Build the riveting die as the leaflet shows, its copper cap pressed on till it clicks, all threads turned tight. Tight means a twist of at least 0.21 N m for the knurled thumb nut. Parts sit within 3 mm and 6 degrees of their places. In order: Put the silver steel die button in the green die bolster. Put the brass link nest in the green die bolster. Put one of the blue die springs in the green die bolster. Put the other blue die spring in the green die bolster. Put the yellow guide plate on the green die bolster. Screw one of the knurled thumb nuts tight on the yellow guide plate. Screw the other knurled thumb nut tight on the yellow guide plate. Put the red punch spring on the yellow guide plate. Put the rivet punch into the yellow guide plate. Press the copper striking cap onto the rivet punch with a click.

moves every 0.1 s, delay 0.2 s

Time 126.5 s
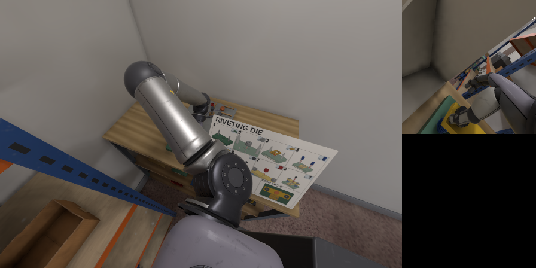C556 R498637325499598479467479408057t515499604i520569605m505568606r492534555e469548316 E433555

R488499497t497509500
R492500499t495505500
Rt494502500
Rt493500500
Rt494499500
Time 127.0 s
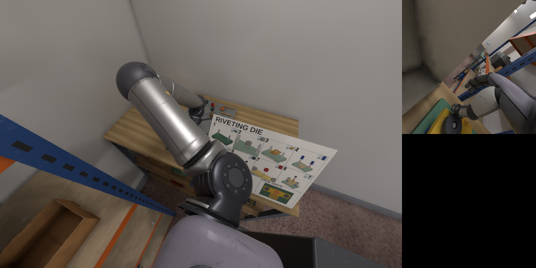C556 R493637322499598478466479408042t518513604i520569605m505568605r492534555e467547314 E433555

R500499500t495497500
R496499504
R491500508500501500500t498496500
R486500509t498494500
R485500509t498493501
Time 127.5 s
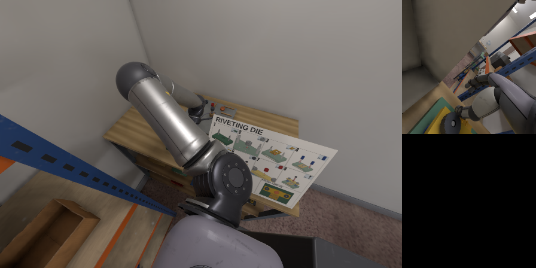C556 R493637323499598478467479408041t512515604i520569605m505568605r492534555e467548314 E433555

R490500514t500494501
R498499519t502499500
R508499521t502501500
R516500519501500500500
R518501512506500499500t501501500
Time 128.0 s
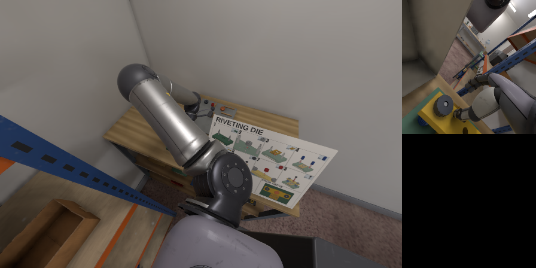C556 R488637329499598478466479408047t511508605i520569605m505568605r492534555e467549315 E433555

R516502503512500499500
R514502497517500499500e498485491
R513502496517497499500
R510501497512483500500
R505501499506467500500
